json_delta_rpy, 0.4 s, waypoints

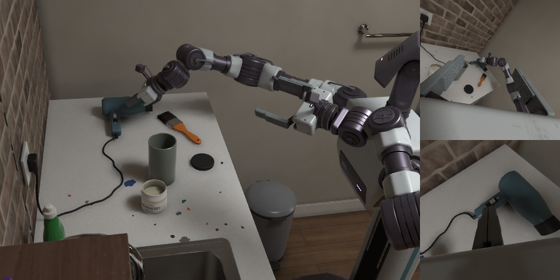R 764 -474 1015, 71 -27 -65, -35 -94 0, 0. L 421 -4 1318, 66 -75 -7, -67 -63 39, 104. Camera 821 976 1951, -20 -78 -60, -98 20 6

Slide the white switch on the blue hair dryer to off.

{"right": {"position": {"x": 39.6, "y": -16.8, "z": -29.5}}, "left": {"position": {"x": 0.3, "y": -0.4, "z": -0.2}}}
